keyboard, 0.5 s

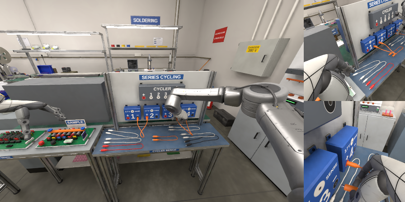R 179 446 600, -20 88 43, 98 17 11, 0, tips 18 41 121, 19 63 122, 7 48 68, -11 47 60. L -434 280 332, 33 94 -10, -26 -1 -96, 104, tips 9 10 133, 25 -112 135, 6 -113 135, -11 -113 131. Base. Camera 1339, 0 44 90, 100 0 0

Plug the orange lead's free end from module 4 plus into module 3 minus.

R> a2 f1 w8 k1 e2 thumb 1 3 -2 index 1 -3 -2
